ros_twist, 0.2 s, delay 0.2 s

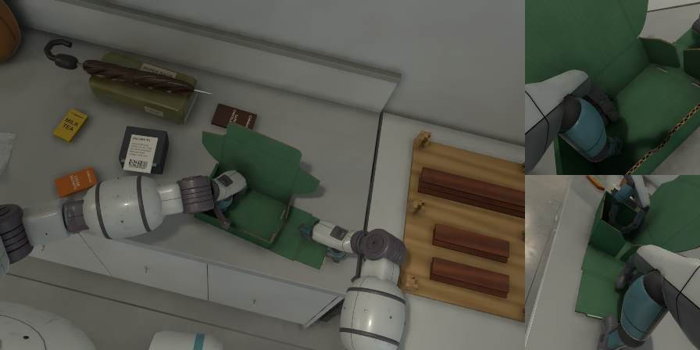R 463 -484 3, 6 8 -100, 55 83 10, 32, tips 23 21 135, 24 93 135, 8 55 93. L 566 -219 23, 0 0 -100, -83 56 0, 30, tips 18 -32 153, 29 -82 154, 6 -83 154. Base. Camera 32 -229 1342, 43 -5 -90, 7 -99 9

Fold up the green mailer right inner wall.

right_twist: {linear: {x: 0.001, y: -0.001, z: 0.010}, angular: {x: 0.00, y: 0.00, z: 0.00}}
right_gripper: {position: 0.017}
right_thumb: {thumb_x: 0.001, thumb_y: 0.005, thumb_z: -0.004}
right_index: {index_x: 0.000, index_y: 0.000, index_z: 0.000}
right_middle: {middle_x: 0.000, middle_y: 0.000, middle_z: 0.000}
left_twist: {linear: {x: 0.000, y: 0.000, z: 0.000}, angular: {x: 0.00, y: 0.00, z: 0.00}}
left_gripper: {position: 0.030}
left_thumb: {thumb_x: 0.005, thumb_y: -0.001, thumb_z: 0.001}
left_index: {index_x: 0.000, index_y: 0.000, index_z: 0.000}
left_middle: {middle_x: 0.000, middle_y: 0.000, middle_z: 0.000}
cmd_vel: {linear: {x: 0.000, y: 0.000}, angular: {z: 0.00}}
